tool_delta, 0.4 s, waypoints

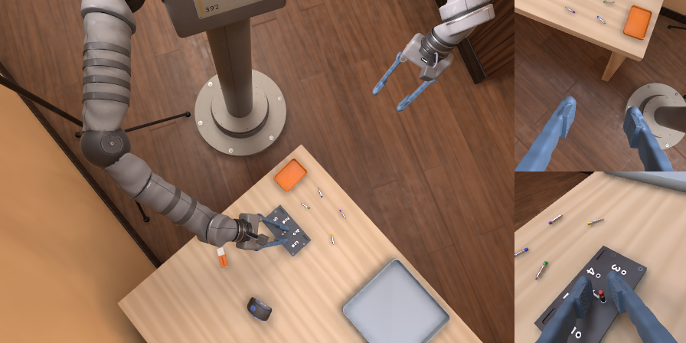R 83 1011 -41, 78 62 -8, -10 -1 -99, 18. L 354 807 325, -25 91 -34, -81 0 59, 60. Camera 1053, 0 99 15, 100 0 0

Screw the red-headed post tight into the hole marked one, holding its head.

R500500499516500488483 L500499500500500500500
